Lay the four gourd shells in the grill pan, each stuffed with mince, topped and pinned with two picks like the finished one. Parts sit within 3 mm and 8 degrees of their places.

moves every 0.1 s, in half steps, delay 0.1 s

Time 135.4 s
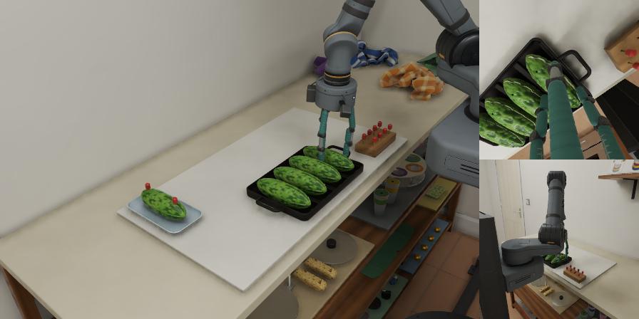C531 R557649513496600502566501575069e591526512

R500488500
R500480500
R500472502
R500470500
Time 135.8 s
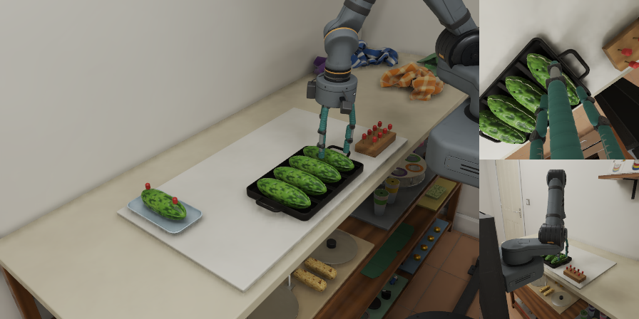C531 R557646513496600502566501575069e593524512

R500474500
R500484500
R500492500502500498500
hold
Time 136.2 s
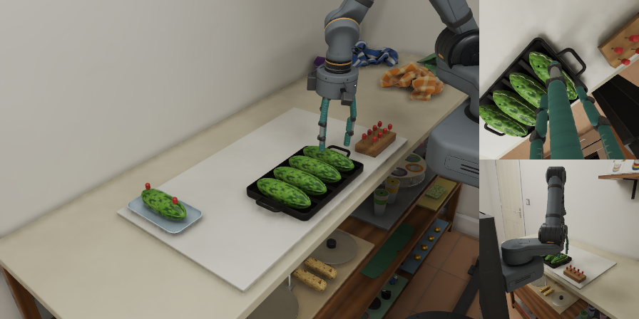C531 R557642513496600502566501575069e596522512

hold
hold
R518500507498500500460
R540498515498500500460
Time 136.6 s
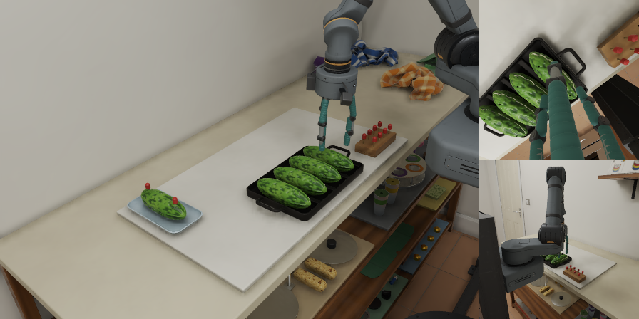C531 R557641513497600503566500575069e596522511

R562494525498500498460
R578492532500500498460
R589492536500500498467
R593494537498500498500e578490521
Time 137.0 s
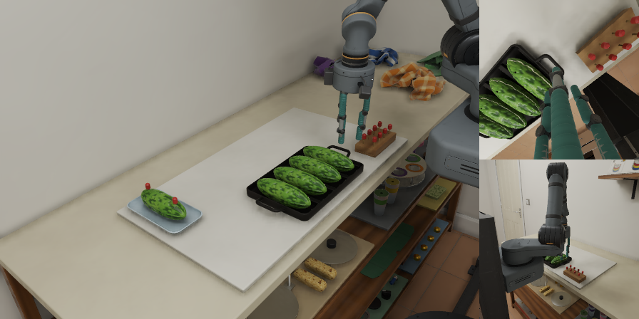C531 R571640519497600502566500575041e605519514

R586500532497500496500e577502520
R572504527e558504513
R548510517497500496500e529502511
R524514510e510506510
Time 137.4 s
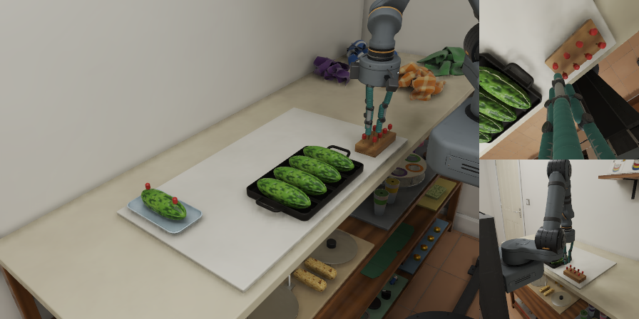C531 R587640525498600501566500575021e620518518

R509510504e501506504
Re500502500
R502500500
hold
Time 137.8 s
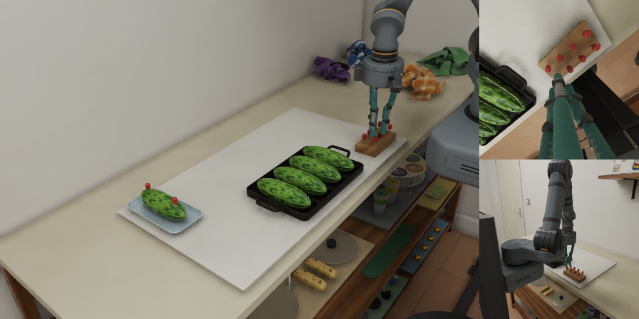C531 R590642526499600500566500575021e622519519

hold
hold
R498506502
R499510504
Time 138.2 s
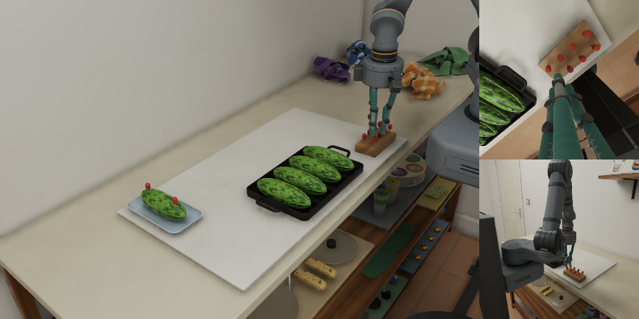C531 R590642526500600500566500575021e622519519

R499516504
R500518502
R502520500
R500520498
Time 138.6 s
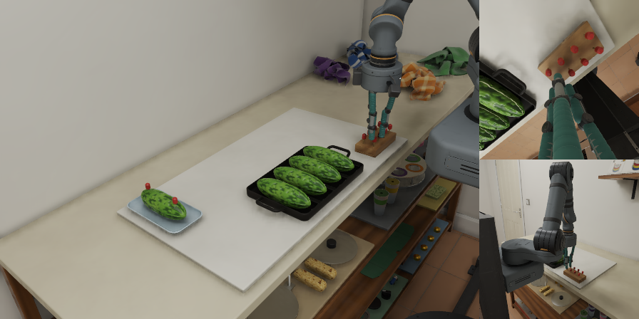C531 R590646527500600500566500575021e619520520

R500516498
R500510500
hold
hold
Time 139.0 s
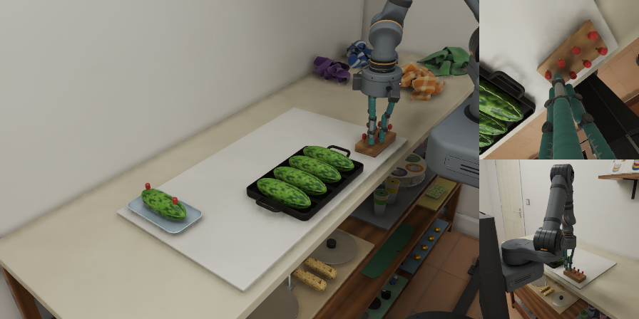C531 R590649527500600500566500575021e616522521

hold
R498500500500500500487
hold
hold
hold
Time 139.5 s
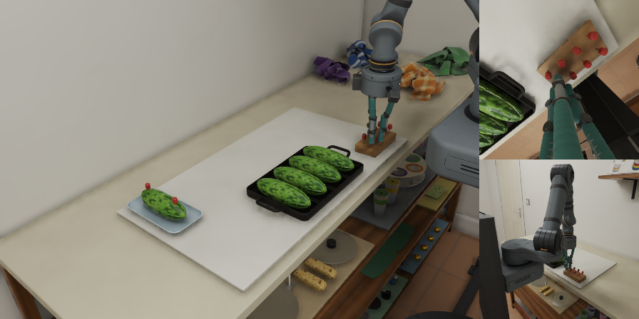C531 R590649527500600500566500575017e616522521

hold
R500500500500500500495
hold
hold
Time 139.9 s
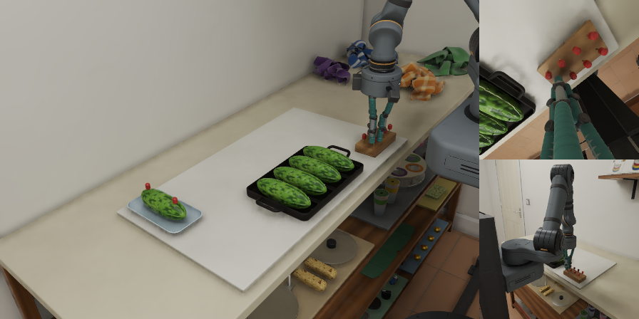C531 R590649527500600500566500575011e616522521

R500494500
R500484500e523496491
R502472500
R502460500
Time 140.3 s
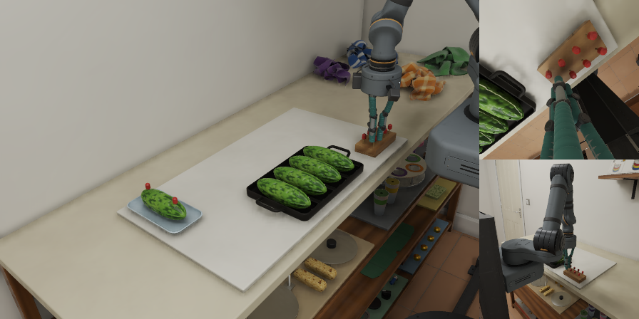C531 R590647527500600500566500575010e618522520

R490454492
R473456475
R454464454
R436474435
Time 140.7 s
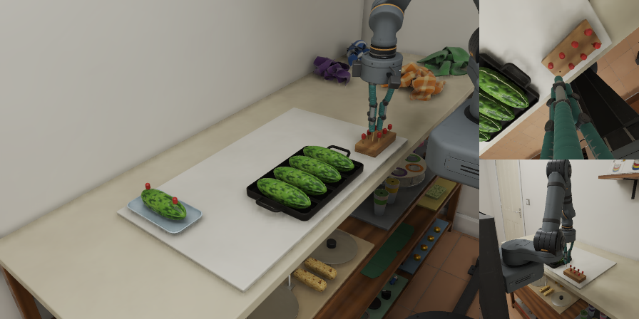C531 R588638524499600500566501575010e624518517

R428484424
R424490423500500500500
R426494423
R426494423
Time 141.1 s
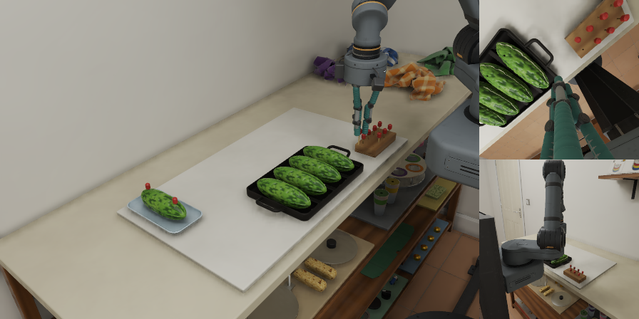C531 R573634509500600500566500575010e615518511

R424494423
R424494423
R424494423
R424492423
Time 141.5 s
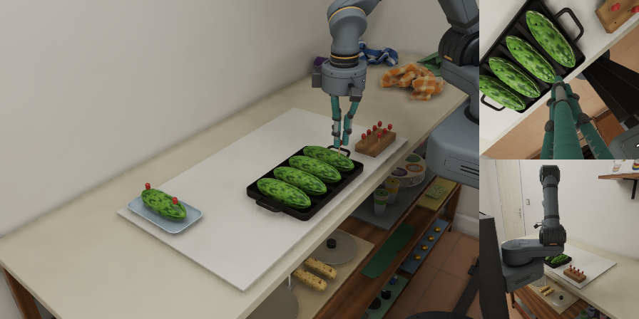C531 R557632492501600500566499575010e601521504

R426494423
R426498423
R431502428
R441508438
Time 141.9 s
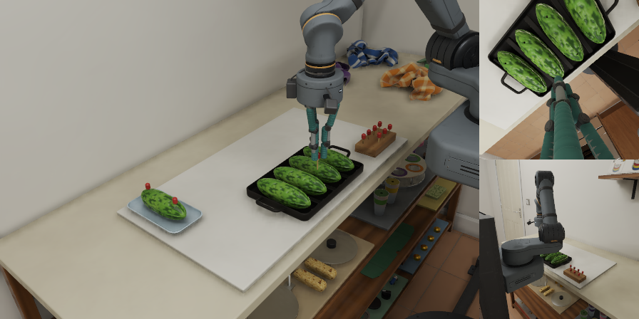C531 R543631478501600500566499575010e587526494

R457514456501500504500e468530472
R475518474
R490516490
R497508496
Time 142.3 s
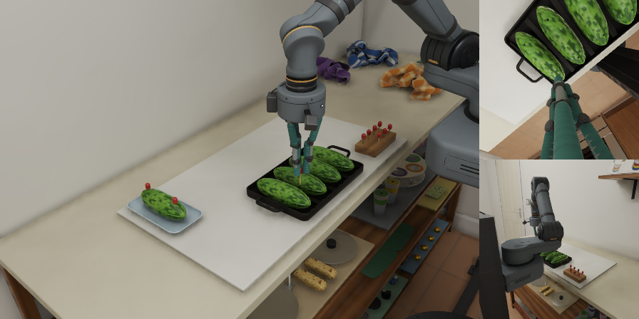C531 R532634465500600501566499575010e579532487

hold
R500500500
hold
R500502500
R502506498502500498500
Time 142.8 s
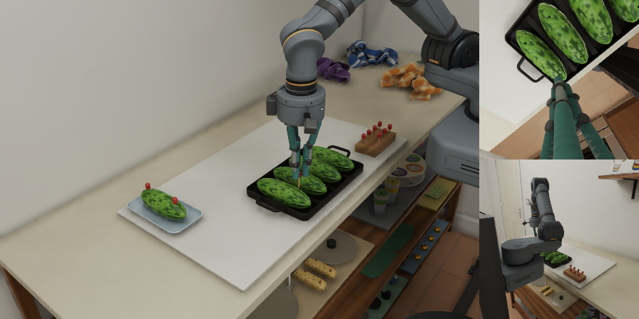C531 R531635465499600500566500575010e578532487

R504510497504500497500
R502512498
R500512498
R500510500
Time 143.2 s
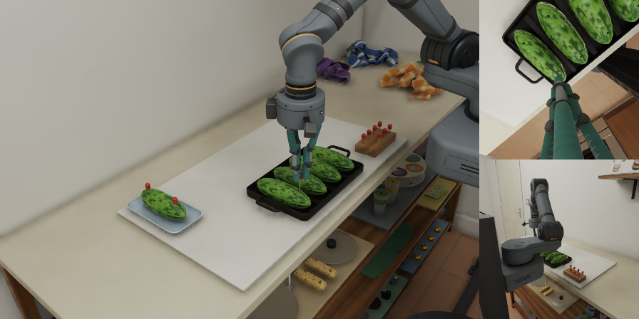C531 R532637464501600502566498575010e577533486

R500510500
R500510500
R500510500
R500512500
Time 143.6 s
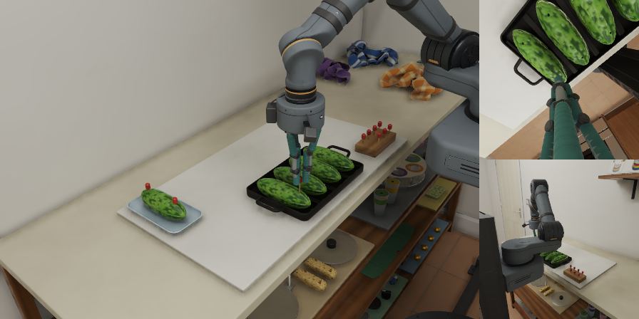C531 R531639464500600502566498575010e576535485

R500512500
R500510500
R500510500
R500510502
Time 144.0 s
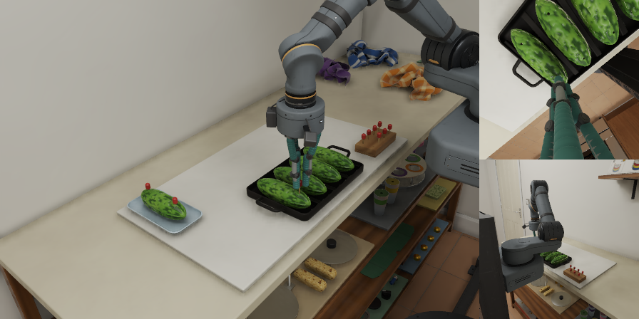C531 R531641464501600502566498575010e576536485

R500510502
R500512500
R500512500
R500508500
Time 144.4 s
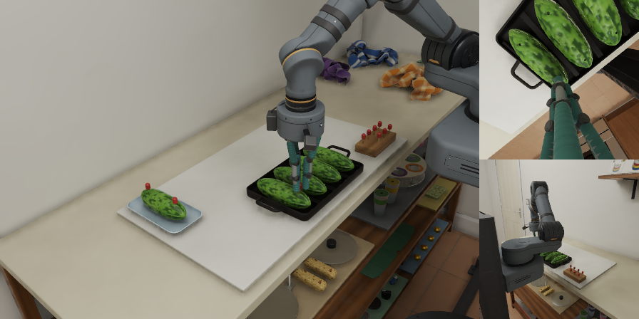C531 R532644464501600502566498575010e575537485

R500506500
R500506500
R500506500
R500508500
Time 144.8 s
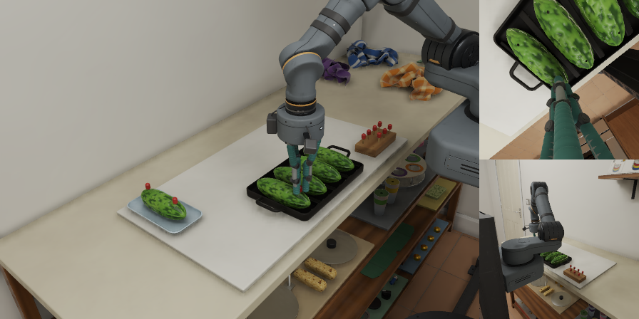C531 R532645464501600502566498575010e574538484

R498508500
R498510500
R498510500
R498500500
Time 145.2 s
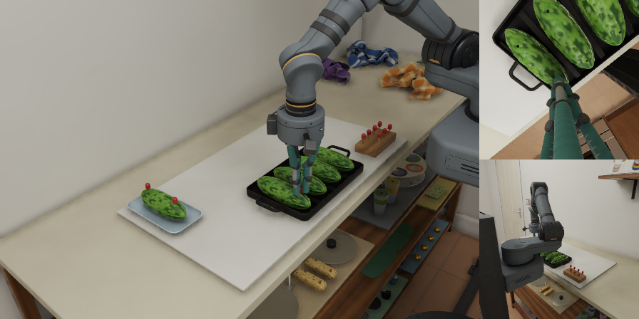C531 R532646464501600502566498575010e574538484

hold
R500502500
hold
hold
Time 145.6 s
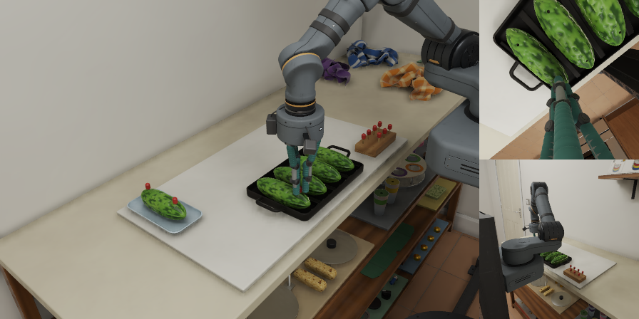C531 R531645464501600502566498575010e574538484

hold
R500498500
R500494500
hold
